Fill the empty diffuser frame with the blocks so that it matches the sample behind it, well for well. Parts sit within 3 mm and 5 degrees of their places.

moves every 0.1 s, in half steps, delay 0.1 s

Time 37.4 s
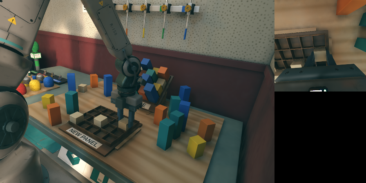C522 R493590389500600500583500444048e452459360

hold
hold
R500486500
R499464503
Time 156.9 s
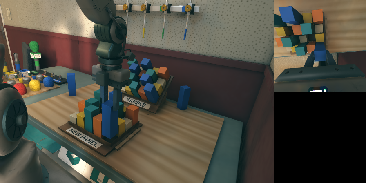C522 R481564371500600500583500444037e443442323

R500526500e492508534
R500514500
hold
R499502498
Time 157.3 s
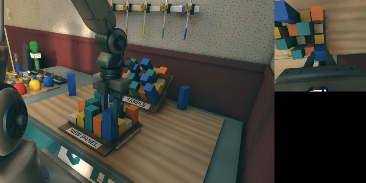C522 R481570371500600500583500444037e442443330

hold
R500502500499500498517
hold
hold
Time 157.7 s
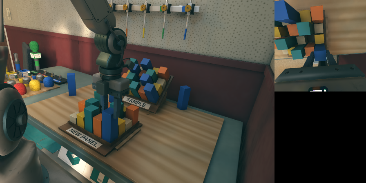C522 R481570371500600500583500444053e442443330

hold
R499496498
R498476501
R495456506500498500500
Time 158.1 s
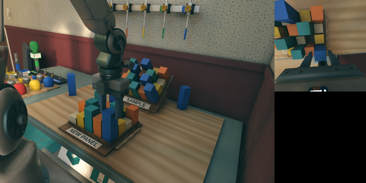C522 R481568371500600500583500444054e442443328

R480446531501490502500
R462450558500484500500
R446462578498480501500
R440474587498478501500
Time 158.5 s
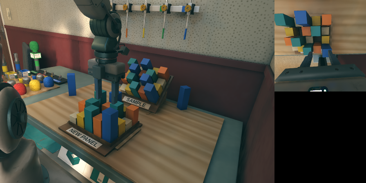C522 R476559379500600500587500451054e442442322

R438484591500476500500
R438490593502474499500
R435494593500474500500
R438496593500476500500
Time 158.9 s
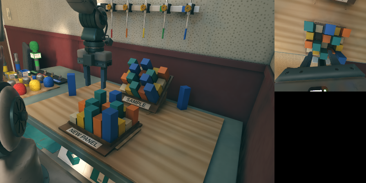C522 R462555399501600500595499468054e437444331

R438498593501476502500
R437500592501476502500e465528563
R437502592501476502500
R435506593502474499500
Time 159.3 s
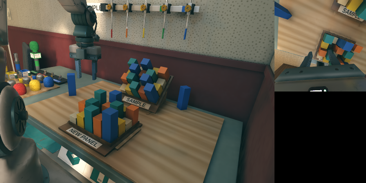C522 R449555418500600499599500485054e430449344

R438506593502474499500
R438508593500476500500
R438510593501476502500
R438512591501476502500
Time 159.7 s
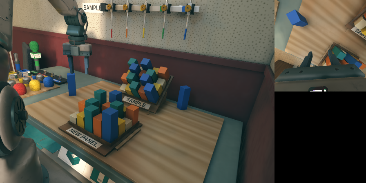C522 R435557438500600499600500504054e424458358

R438512591502476499500
R438516591502476499500e475566566
R442520586501476502500e477570562
R449522574501480502500e485570556
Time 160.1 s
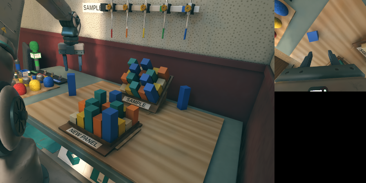C522 R422560457500600499598500521054e420470372

R464524554502486499500
R479524534502492499500
R490516514501496502500
R498508504
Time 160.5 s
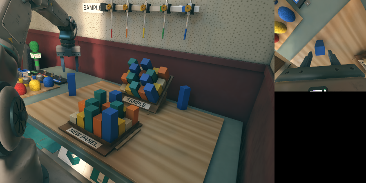C522 R415565467500600500595500530054e417483382

hold
hold
hold
R500512500
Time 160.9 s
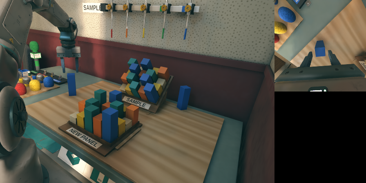C522 R415566468500600500595500531054e417483383

R500526500
R501532502
R501526502
R500516500
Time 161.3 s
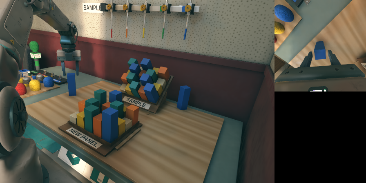C522 R415571468500600500595500531054e417485383

R499508498
hold
hold
R502500499500500500468
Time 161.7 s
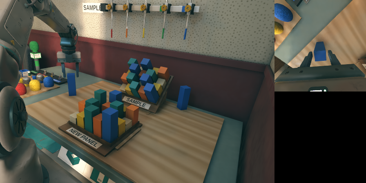C522 R415572468500600500595500531054e417486384

hold
R500500500
R500500500
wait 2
R504482495500502500500
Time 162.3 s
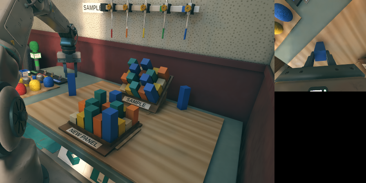C522 R415572468500600500595500531037e417486384

R511464488500506500500
R526450468500514500500
R543446449500522500500
R555442436500526500500
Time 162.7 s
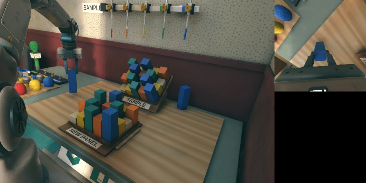C522 R418565463500600500597500524037e418480381

R561444429500530500500
R564448427500532500500
R563450426500532500500e515442437
R563450426498530501500e515446437
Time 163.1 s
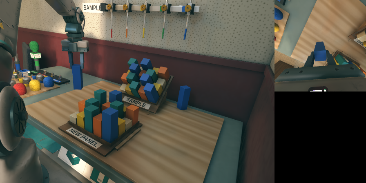C522 R431554448500600501600500502037e422465368

R562452424498530501500
R565456424499532498500
R566458423499534498500
R565458424498532501500
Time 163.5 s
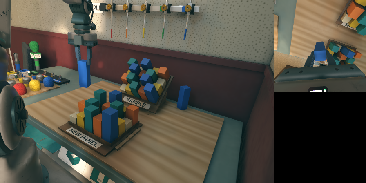C522 R445544432500600501598500479037e426454354

R565458424498532501500
R565462424500532500500
R563468426500532500500
R554478434499528498500
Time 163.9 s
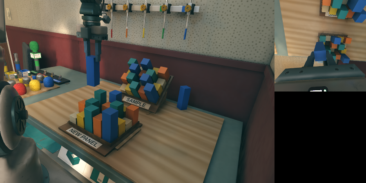C522 R458536417500600501590501456037e432447339

R543490449497522499500
R526508470500512500500
R511522488500504500500
R503520498
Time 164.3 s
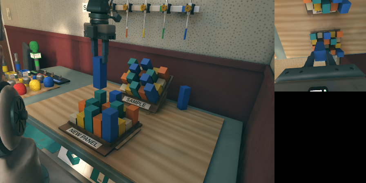C522 R466535407500600500583500445037e437444331

R500512500
hold
hold
hold
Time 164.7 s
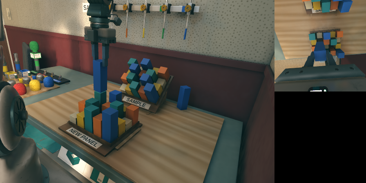C522 R467537407500600500583500445037e436444332

R498526501
R497556499
R500578500e484514540
R500586500
